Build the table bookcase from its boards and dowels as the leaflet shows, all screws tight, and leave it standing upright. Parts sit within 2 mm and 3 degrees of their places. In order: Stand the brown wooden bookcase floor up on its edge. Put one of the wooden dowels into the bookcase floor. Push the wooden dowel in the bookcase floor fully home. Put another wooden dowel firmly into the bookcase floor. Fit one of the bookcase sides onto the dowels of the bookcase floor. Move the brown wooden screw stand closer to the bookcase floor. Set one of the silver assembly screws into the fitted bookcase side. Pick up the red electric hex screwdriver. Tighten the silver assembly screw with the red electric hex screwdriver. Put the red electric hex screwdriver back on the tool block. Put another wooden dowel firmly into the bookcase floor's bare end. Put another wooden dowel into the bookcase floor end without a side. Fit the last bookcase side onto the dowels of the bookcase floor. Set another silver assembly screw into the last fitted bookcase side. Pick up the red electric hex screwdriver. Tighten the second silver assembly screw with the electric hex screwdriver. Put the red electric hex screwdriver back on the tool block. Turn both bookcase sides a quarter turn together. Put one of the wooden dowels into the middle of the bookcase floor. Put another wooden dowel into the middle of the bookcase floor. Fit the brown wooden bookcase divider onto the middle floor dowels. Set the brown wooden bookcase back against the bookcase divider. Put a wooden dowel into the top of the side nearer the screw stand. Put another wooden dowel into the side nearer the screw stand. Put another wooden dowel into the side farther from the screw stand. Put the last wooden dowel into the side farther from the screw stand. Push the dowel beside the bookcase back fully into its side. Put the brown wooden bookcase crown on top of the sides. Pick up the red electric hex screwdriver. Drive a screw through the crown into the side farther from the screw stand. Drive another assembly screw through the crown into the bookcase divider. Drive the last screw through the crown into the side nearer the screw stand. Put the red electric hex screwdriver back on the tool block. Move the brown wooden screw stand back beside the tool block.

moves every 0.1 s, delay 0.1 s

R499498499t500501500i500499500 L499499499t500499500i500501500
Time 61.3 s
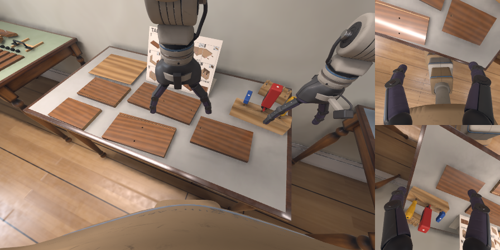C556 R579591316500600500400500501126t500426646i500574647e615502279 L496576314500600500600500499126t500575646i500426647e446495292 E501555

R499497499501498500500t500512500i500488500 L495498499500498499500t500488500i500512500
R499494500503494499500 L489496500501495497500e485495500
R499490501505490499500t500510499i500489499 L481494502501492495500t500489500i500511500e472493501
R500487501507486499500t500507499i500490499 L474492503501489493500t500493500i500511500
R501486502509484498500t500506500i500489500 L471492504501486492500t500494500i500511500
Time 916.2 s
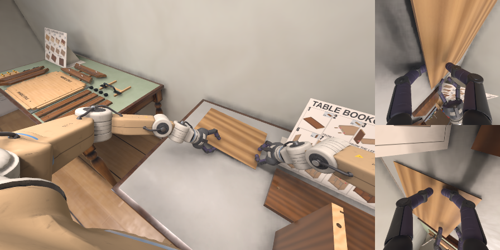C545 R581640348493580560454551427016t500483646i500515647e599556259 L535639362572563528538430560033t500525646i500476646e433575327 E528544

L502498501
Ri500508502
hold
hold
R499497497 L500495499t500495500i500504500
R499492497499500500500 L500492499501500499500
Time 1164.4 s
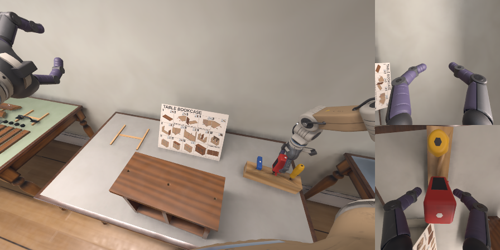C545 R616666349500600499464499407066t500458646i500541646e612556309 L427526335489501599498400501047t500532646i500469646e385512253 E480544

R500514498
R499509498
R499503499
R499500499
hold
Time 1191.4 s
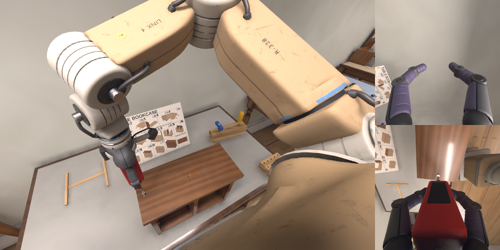C544 R463598301499600499548500412034t500476645i500527646e509508324 L395526303456501590498400500047t500532646i500469646e385512213 E460544

hold
hold
hold
R502503500
R502504500
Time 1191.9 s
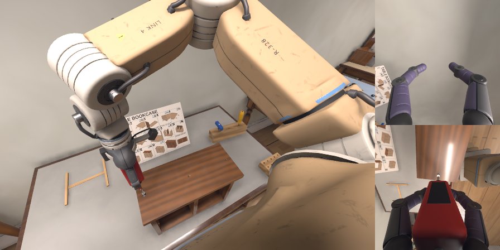C544 R463598301499600499549500413034t500476645i500527646e509508324 L395526303456501590498400500047t500532646i500469646e385512213 E460544

hold
hold
R502504500
hold
R503504500
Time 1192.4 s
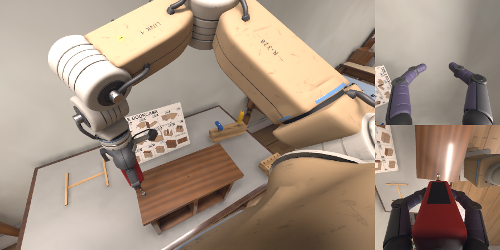C544 R463599301499600500549500413034t500476645i500527646e509508324 L395526303456501590498400500047t500532646i500469646e385512213 E460544

hold
R502504501
R502504501
R502504500
R502504500
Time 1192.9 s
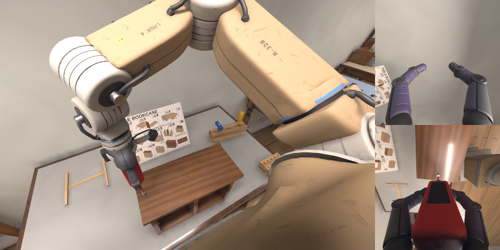C544 R463599301499600499549500413034t500476645i500527646e509509325 L395526303456501590498400500047t500532646i500469646e385512213 E460544

hold
R503504500
R503504500
R502504500
R502504500
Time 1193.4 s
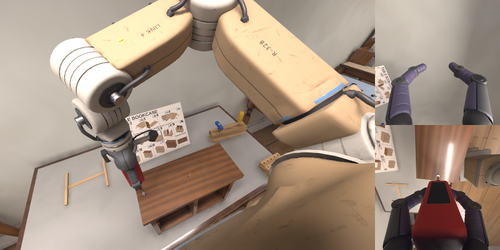C544 R463600301498600500549500413035t500476645i500527646e509509325 L395526303456501590498400500047t500532646i500469646e385512213 E460544

hold
R503504501
R503504501
R502504500
R502504500
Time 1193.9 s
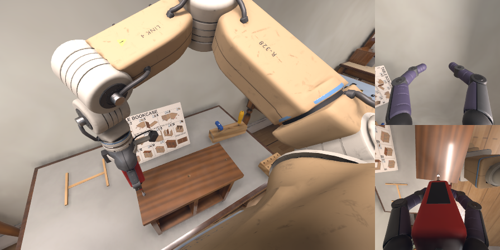C544 R463600301499600500549500413035t500476645i500527646e509509325 L395526303456501590498400500047t500532646i500469646e385512213 E460544

hold
R503505500
hold
hold
R502504501
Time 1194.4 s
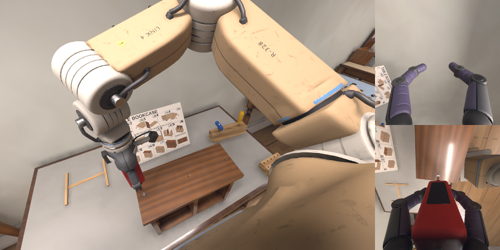C544 R463600301498600500549500413035t500476645i500527646e509509325 L395526303456501590498400500047t500532646i500469646e385512213 E460544

hold
R502504500
R503504500
hold
R502504501
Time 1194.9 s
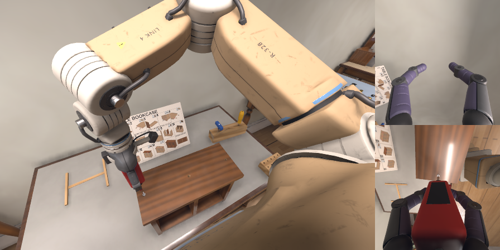C544 R463601301499600500550500413035t500476645i500527646e509510325 L395526303456501590498400500047t500532646i500469646e385512213 E460544

R502504501
hold
hold
hold
R503504500
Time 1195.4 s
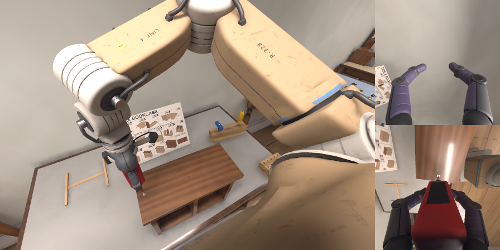C544 R463601301499600499550500413035t500476645i500527646e508510325 L395526303456501590498400500047t500532646i500469646e385512213 E460544

hold
R502504501
R502504501
hold
hold
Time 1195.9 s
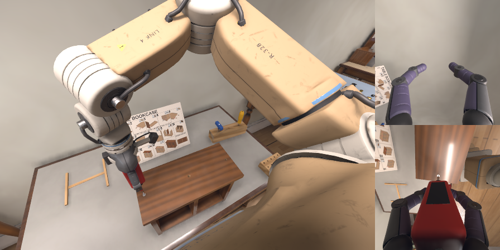C544 R463602301499600500550500413035t500476645i500527646e508510325 L395526303456501590498400500047t500532646i500469646e385512213 E460544

R502504501
hold
R503504500
hold
R503504501
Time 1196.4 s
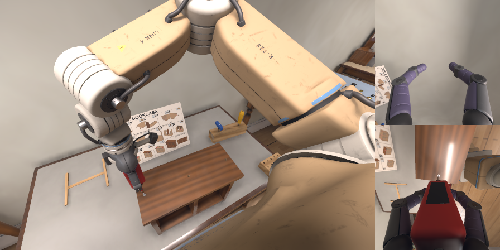C544 R463602301498600500551500414035t500476645i500527646e508510325 L395526303456501590498400500047t500532646i500469646e385512213 E460544

hold
R502504501
R502505501
hold
hold
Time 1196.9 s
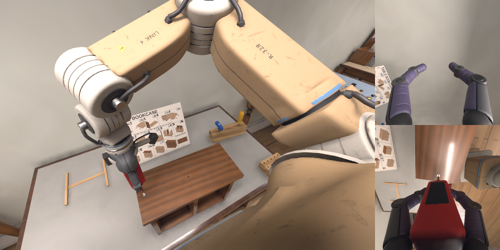C544 R463602301498600500551500414035t500476645i500527646e508511325 L395526303456501590498400500047t500532646i500469646e385512213 E460544

R503504501500503500500
R503504501500501500500
R503504501500499499500
R502503500500496499500
R502503500500492500500
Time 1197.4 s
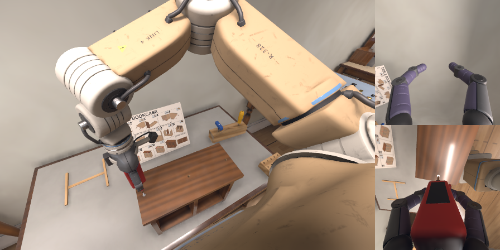C544 R463602301499600499558500418035t500476645i500527646e508510325 L395526303456501590498400500047t500532646i500469646e385512213 E460544

R502501500500489500500
R502497500500490500500
R502492499500493500500
R502486499
R502484499
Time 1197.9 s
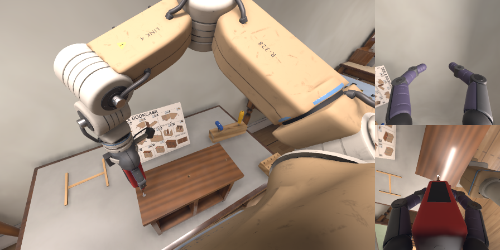C545 R463600301499600499569500428035t500476645i500527646e509508324 L396526303456501590498400500047t500532646i500469646e385512212 E460544

R502489499
hold
hold
R501498500
R501497500
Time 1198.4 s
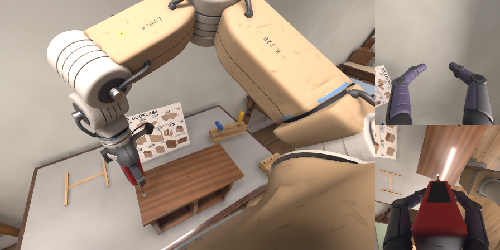C545 R463597301499600499569500428035t500476645i500527646e510507324 L396526303456501590498400500047t500532646i500469646e385512212 E460544

R502492499
R502488499
R502490499
hold
hold
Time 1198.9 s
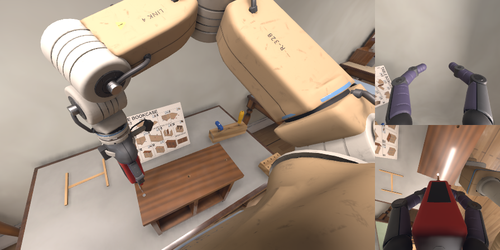C545 R463594301499600499569500428035t500476645i500527646e511505323 L396526303456501590498400500047t500532646i500469646e385512213 E460544

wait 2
B500500499
B498497489
B496491472
B493486457
B492483448
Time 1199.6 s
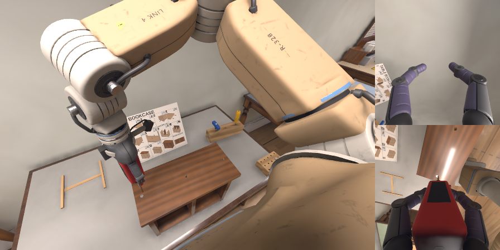C544 R464594301499600499569500428035t500476645i500527646e516505325 L396526304456501590498400500047t500532646i500469646e388511217 E460544

B492484450
B494487459
B497493478
hold
hold
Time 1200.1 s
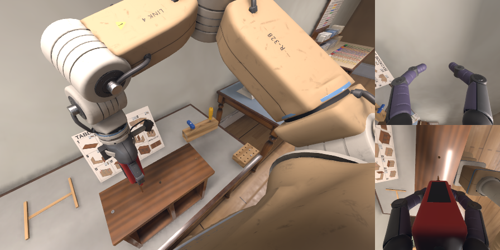C545 R463594301499600499569500428035t500476645i500527646e509505322 L395526303456501590498400500047t500532646i500469646e383512211 E460544

hold
hold
hold
hold
hold
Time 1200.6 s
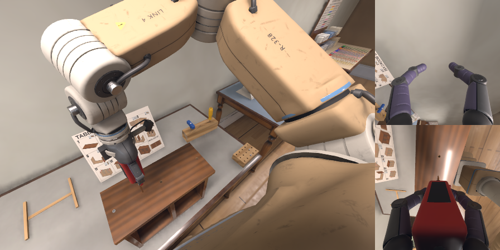C545 R463594301499600499569500428035t500476645i500527646e511505323 L396526303456501590498400500047t500532646i500469646e385512212 E460544

hold
hold
R504491508500501500500
R508483518500503500500
R514477530500505500500
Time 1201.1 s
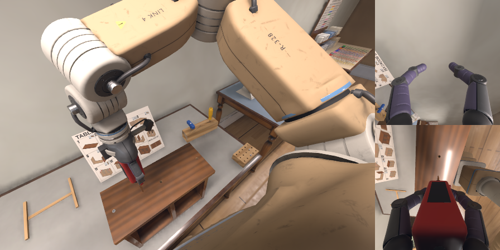C544 R464592303499600499568500427035t500476645i500527646e514503325 L396526303456501590498400500047t500532646i500469646e385512213 E460544

R520475538500507500500
R528480541500507500500
R535490540500506500500
R539497537500506500500
R541503534500506500500e538504516
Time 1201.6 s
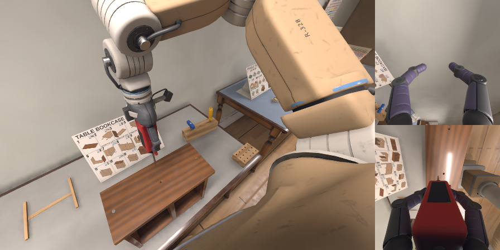C545 R477584324498600499559500420034t500476645i500527646e533501334 L396526303456501590498400500047t500532646i500469646e385512212 E460544

R542507531501505500500e538506514
R543509529501504499500e538509512
R544511527500504499500e537512511
R543513526500505499500e537514509
R544515526501505500500e537516507
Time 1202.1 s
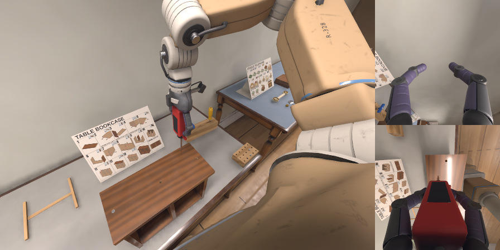C545 R499590340498600499552500415034t500476645i500527646e555507340 L396526303456501590498400500047t500532646i500469646e385512212 E460544

R545517525501504500500e537516504
R544517523500504500500
R544518522500504499500
R544518522501504499500
R544519521501504499500
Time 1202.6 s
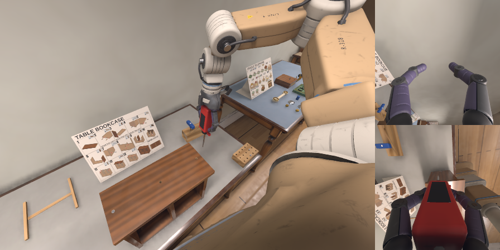C545 R523600354498600499545499411034t500476645i500527646e576517341 L395526303456501590498400500047t500532646i500469646e384512212 E460544

R544520520501504499500
R543520519501504500500
R543521519501504500500
R545522519501504499500
R543521518501504499500
